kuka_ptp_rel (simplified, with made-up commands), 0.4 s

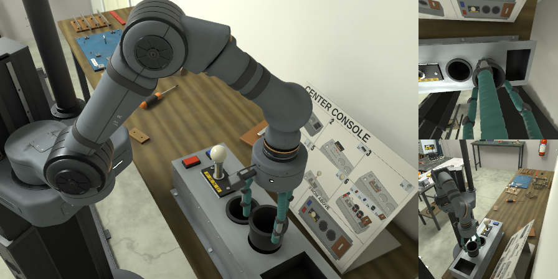R joints 7 -40 27 102 -16 59 -84, 522 176 177, -1 0 -100, 98 18 -1, 84. Torso joints 837. Base. Camera 681 -313 831, -40 64 -65, 85 53 -1

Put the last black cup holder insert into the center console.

PTP_REL {A1 0.57, A2 -0.71, A3 1.81, A4 1.82, A5 1.32, A6 -4.36, A7 1.45}
GRIP(80.4)
